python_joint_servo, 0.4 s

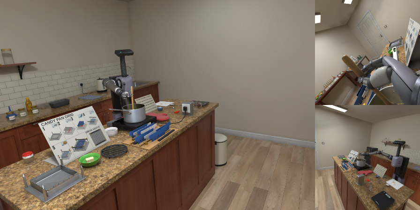R joints 113 38 41 56 -12 16 49, 780 -316 294, 86 51 -6, 51 -86 -4, 10, tips 14 24 105, 22 46 105, 7 46 105, -9 37 46. Torso joints 826. Base. Camera 2352 -1129 657, -80 54 -26, 58 81 -8
arm.servo_j([1.976, 0.668, 0.708, 0.970, -0.202, 0.278, 0.847])
arm.gripper.move(0.010)
arm.move_thumb(0.014, 0.024, 0.105)
arm.move_index(0.022, 0.046, 0.105)
arm.move_middle(0.007, 0.046, 0.105)
arm.move_ring(-0.009, 0.037, 0.046)
torso.move(0.826)
base.move(0.000, 0.000, 0.000)

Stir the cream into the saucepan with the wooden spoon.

arm.servo_j([2.143, 0.638, 0.568, 1.288, -0.010, 0.511, 0.764])
arm.gripper.move(0.000)
arm.move_thumb(0.019, 0.053, 0.093)
arm.move_index(0.017, 0.033, 0.099)
arm.move_middle(0.004, 0.034, 0.098)
